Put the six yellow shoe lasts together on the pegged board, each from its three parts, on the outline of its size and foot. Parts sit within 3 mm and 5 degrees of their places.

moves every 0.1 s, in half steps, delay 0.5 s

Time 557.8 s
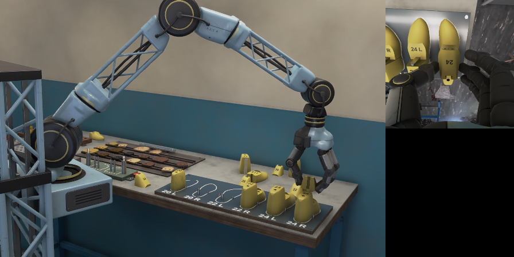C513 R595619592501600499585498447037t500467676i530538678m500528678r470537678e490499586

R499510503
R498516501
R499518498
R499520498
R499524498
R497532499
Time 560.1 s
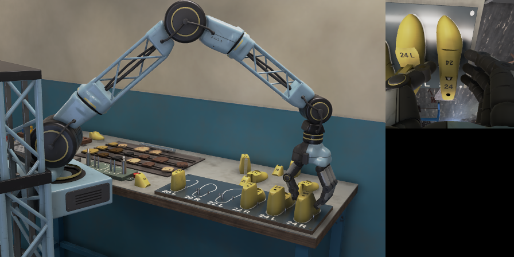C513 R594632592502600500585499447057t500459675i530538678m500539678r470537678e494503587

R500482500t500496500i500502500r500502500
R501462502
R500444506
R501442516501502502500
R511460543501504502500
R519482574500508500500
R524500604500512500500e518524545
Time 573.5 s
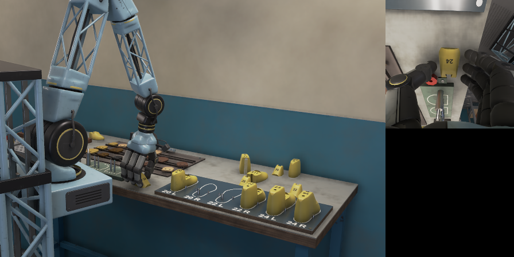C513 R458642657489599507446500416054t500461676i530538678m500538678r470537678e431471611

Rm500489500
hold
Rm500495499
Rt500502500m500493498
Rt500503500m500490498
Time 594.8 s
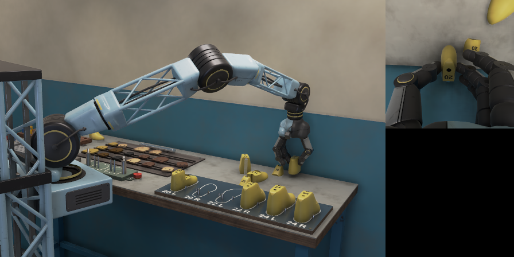C513 R604628693509598515415500552023t500474676i530534678m500520679r470533678e513534607

R386496423
R384498423
R384498423e425428440
R385500421
R385500421
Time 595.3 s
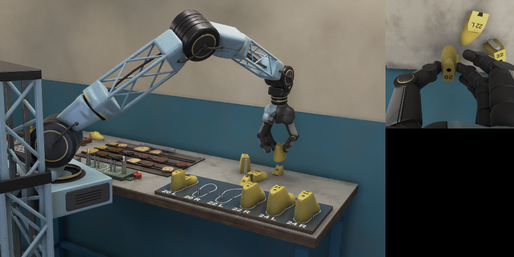C513 R582615677510598515415501553023t500474676i530534678m500520679r470533678e498507590

R386500423
R384498425
R386500425
R391500425
R396500430
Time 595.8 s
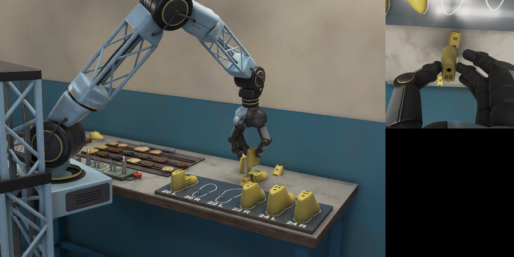C513 R552615657510598515415501553023t500474676i530534678m500520679r470533678e477488575

R406512435
R415532443
R436542457
R463540474
R484528488
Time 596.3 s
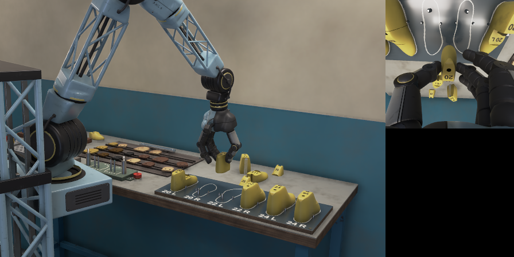C513 R524616638510598515415501553023t500474676i530534678m500520679r470533678e451474568

hold
hold
hold
hold
R500506500
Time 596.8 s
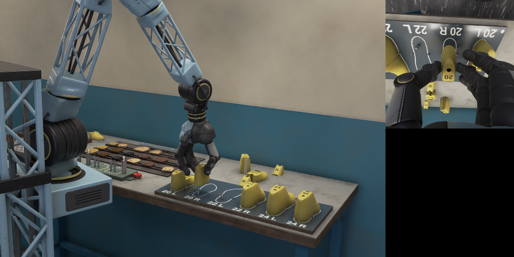C513 R510624629509598515415500553023t500474676i530534678m500520679r470533678e444471568

R500512500501500502500
R500514500
R502514499
R499518498
R500524500
R500524500
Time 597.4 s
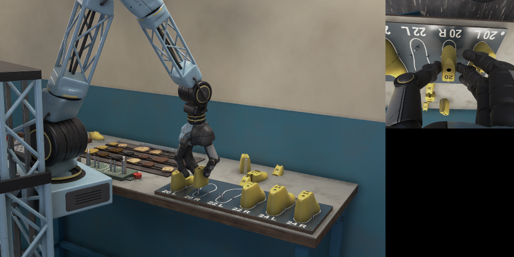C513 R510625629509598515415500553023t500474676i530534678m500520679r470533678e446472567

R498520501
R497512499
hold
hold
hold
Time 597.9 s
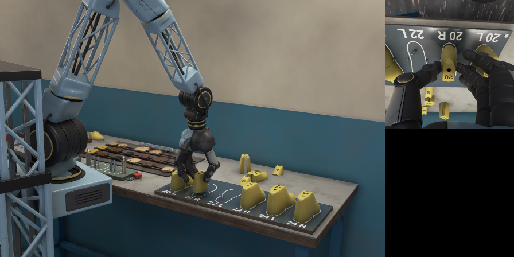C513 R510631629508599515415499553023t500474676i530534678m500520679r470533678e452474567

Rt500486499m500507500
Rt500484499m500510500
Rt500485498
Rt500494500m500505500
Rt500503500m500499499
Rt500507501
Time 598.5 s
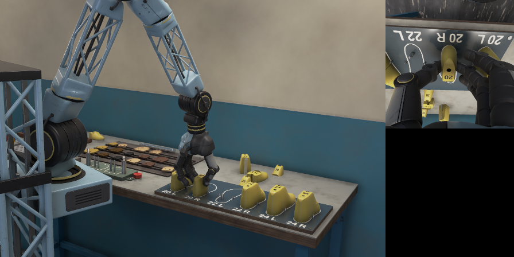C513 R510633629508598515415499553025t500472676i530534678m500521679r470533678e452474568

hold
hold
Rt500502500m500499500
hold
Rt500501500
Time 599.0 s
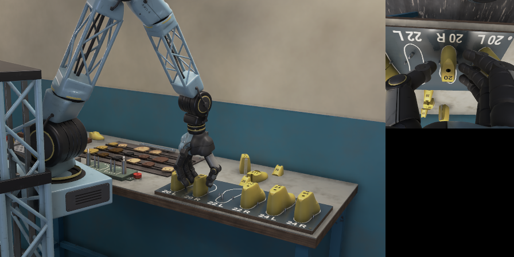C513 R510633629508598515415499553042t500463675i530534678m500528678r470533678e453474568

hold
R500498500t500498500i500499500m500507500
R500482500
R503462501
R508446504m500502500
R514444510500502500500e468488493
R536462527497504503500e511504495
R554484540495504504500e555520502
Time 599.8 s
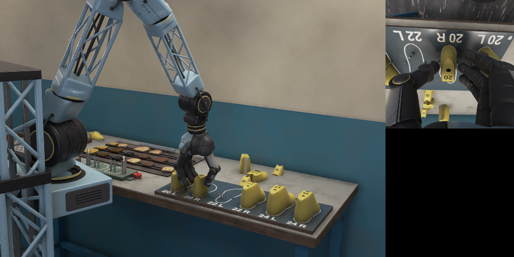C513 R510632629508598515415499553040t500466676i530534678m500530678r470533678e453474568

R571500553493504504500
R577500558493506504500
R577498560493506504500
R587504565491508505500
R597508570491508505500
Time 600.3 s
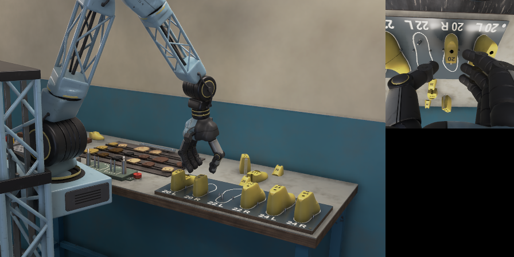C513 R517621633508599513416499554045t500465676i530533678m500533678r470533678e450473567

R599522576491508505500
R592544567491508505500
R574558554492506502500
R546554534496504501500
R522534516
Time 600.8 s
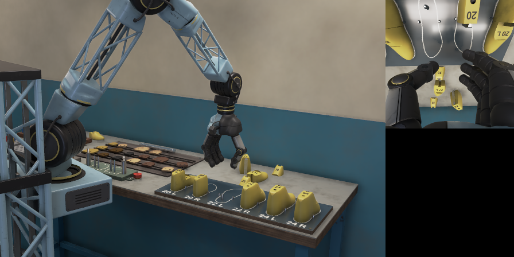C513 R535621647503600506419499559045t500465676i530533678m500533678r470533678e468482573

R506514505
hold
hold
hold
hold
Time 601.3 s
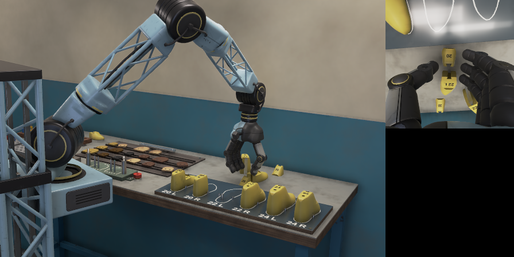C513 R554633661499600500422499563045t500465676i530533678m500533678r470533678e492500587

R498516501498498501500
R498530501
R500542500500498500500
R500540500e519520500
R498532501
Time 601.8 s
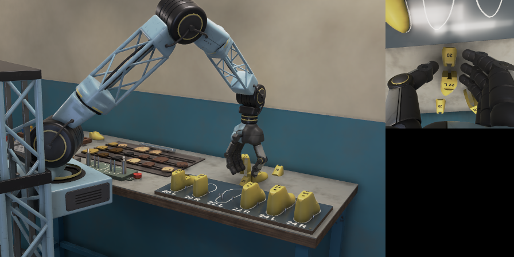C513 R554633661500600501422500563045t500465676i530533678m500533678r470533678e492500587

R499522503
hold
hold
R500500500
hold
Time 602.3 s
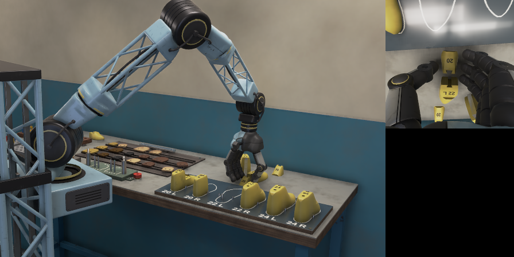C513 R554642661500600500421500562045t500465676i530533678m500533678r470533678e496505588

Rt500507500m500490500
hold
Rm500491500
hold
Rt500503500m500495499
Rt500504500m500493499
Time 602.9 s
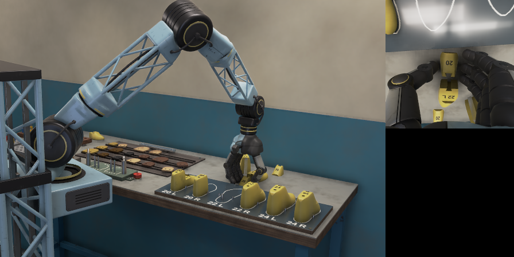C513 R554643661500600500421500562042t500466676i530533678m500531678r470533678e497505589

Rt500505499m500491498
Rt500506499m500490498
Rm500489497
Rt500507498m500488496
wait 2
R499482498
R497460499500504500500
R487430498500520500500
R475410495500538500500
R459410490498560501500
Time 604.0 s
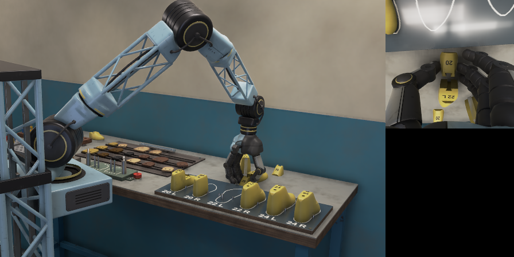C513 R554643661500600500421500562029t500470676i530533678m500523679r470533678e497505589

R450424486498578501500
R441456487498588501500
R440480487500590500500
R440496487500592500500
R441498487500592500500e444468515
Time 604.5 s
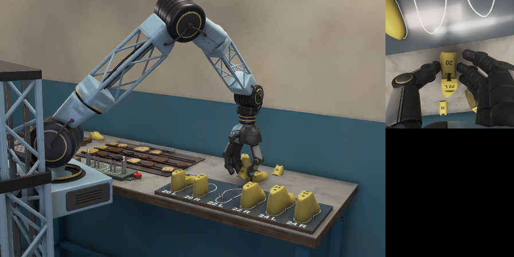C513 R552631661500600500430500572029t500470676i530533678m500523679r470533678e489497588

R439498486501592502500
R441500485501592502500
R441500485500592500500
R440500487500592500500
R439498486500592500500
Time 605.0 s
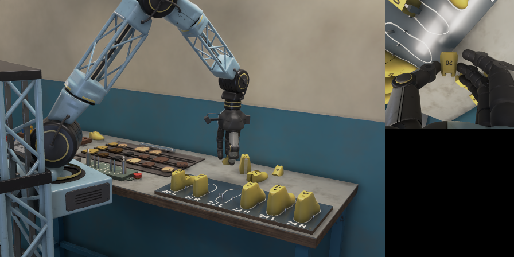C513 R536620657501600500507500600029t500470676i530533678m500523679r470533678e467482593

R439498486501592502500
R441500487501590502500
R441500487500588500500
R444500488498586501500
R442498489500586500500
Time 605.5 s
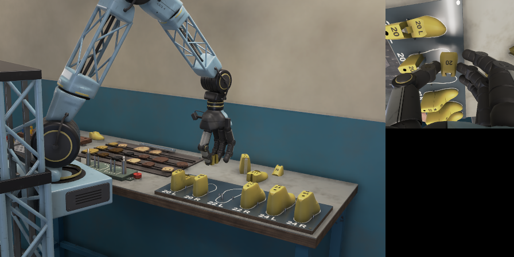C513 R520620654501600501578499563029t500470676i530533678m500523679r470533678e452475597

R448500489500578500500
R455500489500566500500
R470506492501546502500
R484514497501526502500
R495514497
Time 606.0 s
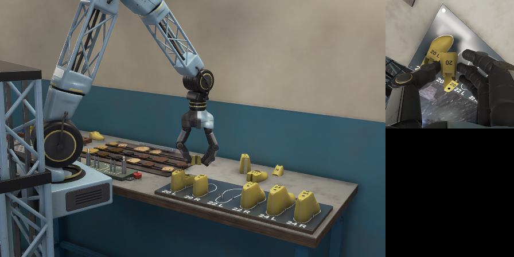C513 R505620650501600500599499489029t500470676i530533678m500523679r470533678e438470598

R498506501498502501500
hold
R500500500
hold
hold
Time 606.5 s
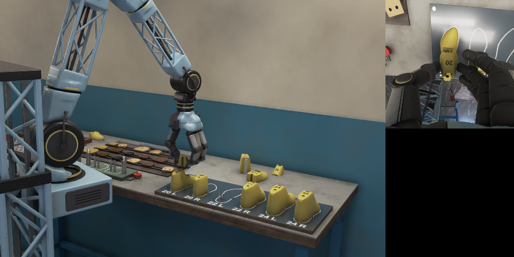C513 R497622648501600500585499448029t500470676i530533678m500523679r470533678e434469598

R500504500
R500510500503502501500
R500516500
R500516500
R500516500
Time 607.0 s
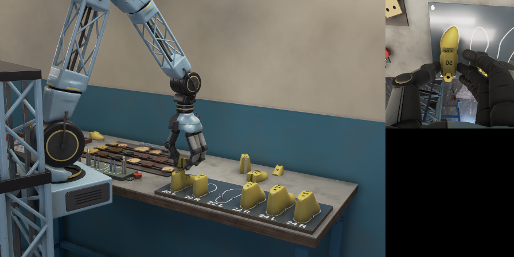C513 R497623648501600499585499447029t500470676i530533678m500523679r470533678e435469599

R499520498
R499526498e525508505
R499532498
R499528498
R499520498
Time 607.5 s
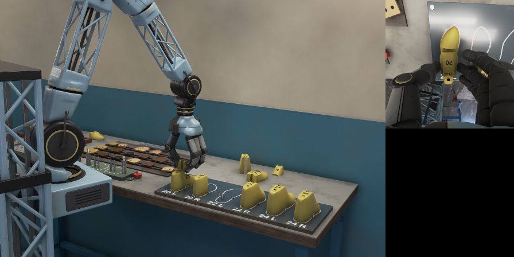C513 R497626648500600501584500446029t500470676i530533678m500523679r470533678e437470600

R500510500
hold
Rt500501499m500500499
Rt500502499m500499499
Rt500494499m500510500
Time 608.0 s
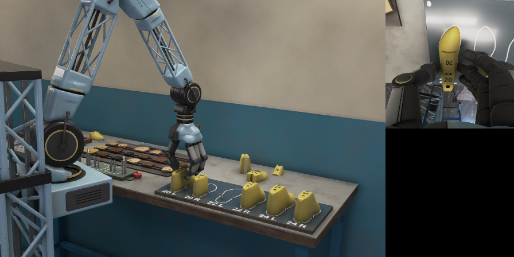C513 R497632648500600500584500446029t500470676i530533678m500523679r470533678e443472602

Rt500489499m500510500
Rt500484500m500511500
Rt500495500
Rt500503500m500502500
Rm500499500
Rt500505500
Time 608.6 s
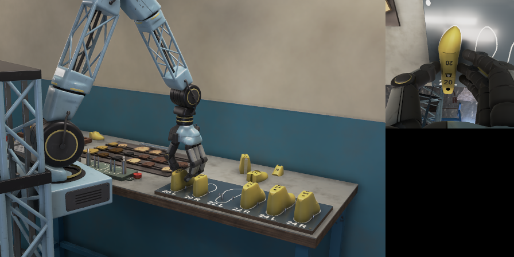C513 R497633648500600501584500446037t500468676i530533678m500528678r470533678e443472602

hold
Rt500502500
hold
hold
R500482500t500496500i500504500m500503500r500504500
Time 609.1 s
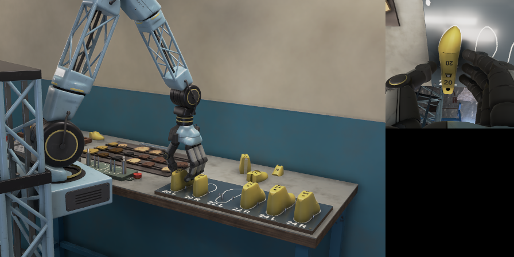C513 R497633648500600501584500446049t500463676i530533678m500535678r470533678e443472602

R499462503t500494500i500506500m500504500r500506500
R492442513500496500500m500504500
R480442529500494500500
R462460558501488497500
R447484584501482497500
R435498602501478497500
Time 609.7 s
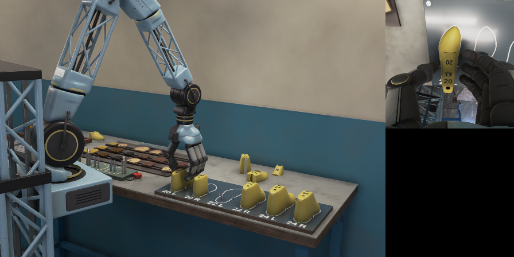C513 R497630648501600501584500446051t500462676i530536678m500537678r470536678e440471601

R430500610504478499500
R424500612506476498500
R425500614506476498500
R427502615505476496500
R427502615505476496500
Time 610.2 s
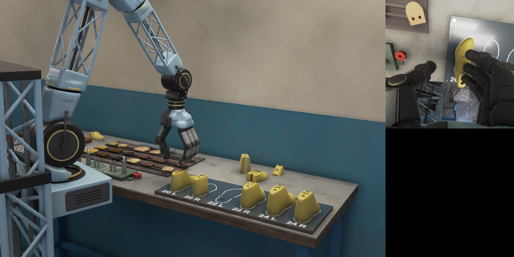C513 R486621664502600501590498457056t500459675i530539678m500539678r470539678e433469602

R426500613506476498500
R426500613506476498500e510518551
R426500613506476498500
R426500613506476500500
R426500613506478500500
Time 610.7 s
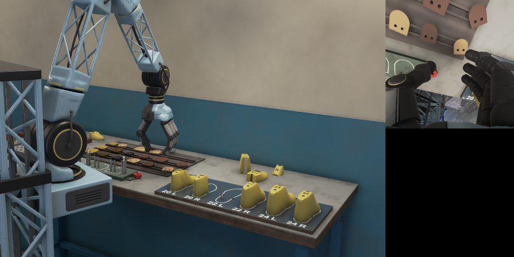C513 R467621693505600505597497477056t500459675i530539678m500539678r470539678e432472614

R428500613506478498500
R426500613508476498500
R426500613508476500500
R426500613506476500500e502540566
R428500613506476500500e501544569
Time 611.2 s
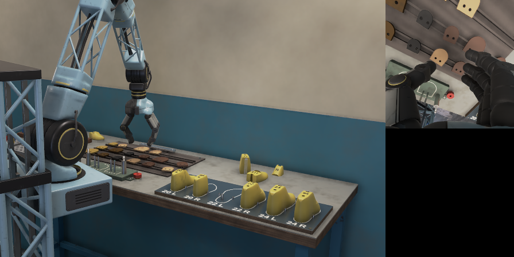C513 R448621722504599510600496497056t500459675i530539678m500539678r470539678e433478629

R428502613506476500500e495546571
R426500613508476500500e489548573
R426500613508476500500e487554573
R428500613506476500500e485558572
R428500613506476500500e483564574
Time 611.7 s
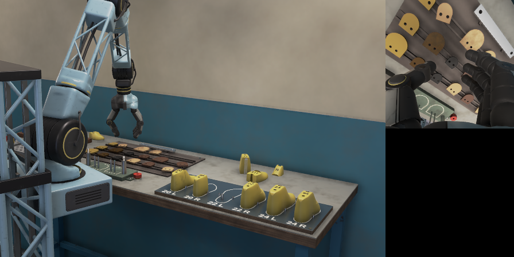C513 R429621752502599515598495518056t500459675i530539678m500539678r470539678e432487647

R427500615508478500500e481568573
R427500615508478500500
R428500613507476502500
R428502613507476502500
R432508611507478502500
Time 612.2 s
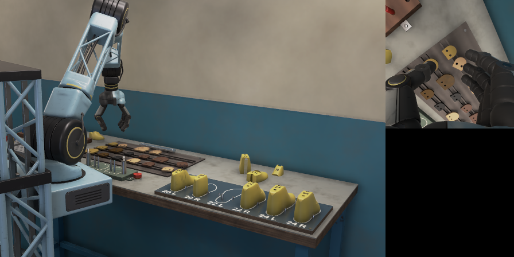C513 R410621781499598519592493539056t500459675i530539678m500539678r470539678e428502666

R439526599506480500500
R450544581506482500500
R468548552
R485538526504496501500
R497518509504498501500
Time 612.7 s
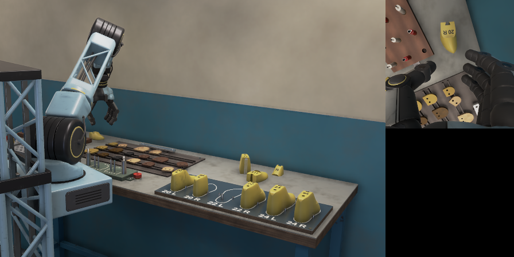C513 R391622810494597522582492556056t500459675i530539678m500539678r470539678e420525686

R501506502
hold
hold
hold
hold
